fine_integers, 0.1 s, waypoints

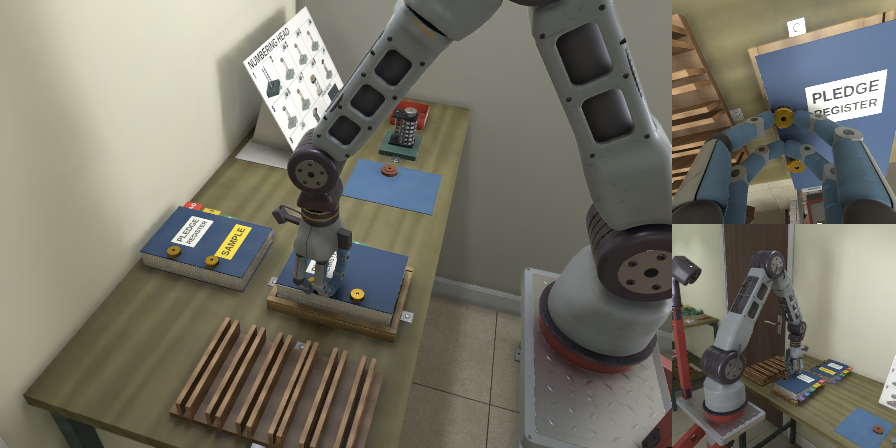R 707 27 81, -6 1 -100, -22 -97 0, 18, tips 18 -17 147, 18 17 146, -18 6 142, -18 -5 142. Base. Camera 548 630 747, 18 -74 -65, -96 -27 5
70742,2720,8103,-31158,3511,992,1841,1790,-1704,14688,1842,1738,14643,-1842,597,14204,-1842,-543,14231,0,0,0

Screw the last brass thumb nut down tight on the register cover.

71691,3807,8212,-26197,16731,896,443,1809,-45,14023,1842,-485,13679,-1842,-365,13757,-1842,504,13710,-2,-74,-1
